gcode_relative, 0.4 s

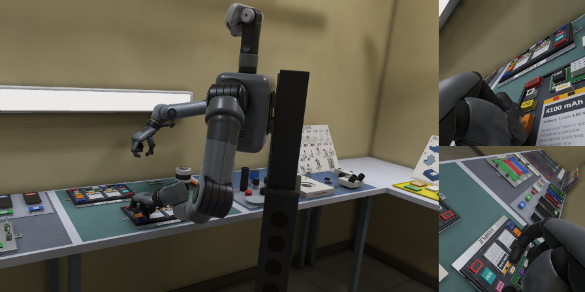R 515 -211 171, 0 0 -100, 59 81 0, 16, tips 17 24 107, 26 69 109, 6 44 74, -13 40 67. L 395 69 22, 38 -11 -92, -89 24 -39, 0, tips 36 -64 79, 21 -15 93, 6 -44 75, -13 -40 67. Base. Camera -150 1271 588, 21 -96 -21, -97 -23 8

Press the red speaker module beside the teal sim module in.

T1 G91 G1 X0.0 Y0.0 Z0.0 A0.0 B0.0 C0.0 S16.6
T2 G91 G1 X0.6 Y-0.2 Z17.1
T2 M100 (index) 1.0 -2.8 0.1
